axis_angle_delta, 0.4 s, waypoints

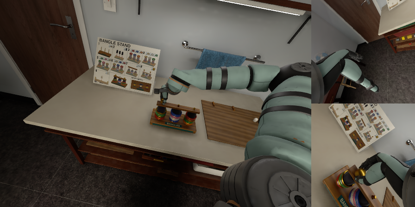R 504 -398 139, -1 0 -100, 87 -49 -1, 20, tips 13 23 104, 18 55 106, 3 55 105. L 336 400 306, 0 0 -100, -100 0 0, 81, tips 13 10 103, 18 -89 104, 3 -90 105. Base. Head -37 31. Camera 187 -54 521, 55 -51 -66, -58 -80 14

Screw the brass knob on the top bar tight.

right position: 0.1 -0.2 -0.1; rotation: -0.01 0.00 -1.00 52.1; gripper: 0.5; thumb: 0.2 1.7 -0.5; index: -0.1 -1.3 -0.4; middle: 0.0 -0.4 -0.1
left position: 0.0 0.0 0.0; rotation: -0.69 0.70 -0.17 0.1
base: 0.0 0.0 0.0
head: 0.1 0.0
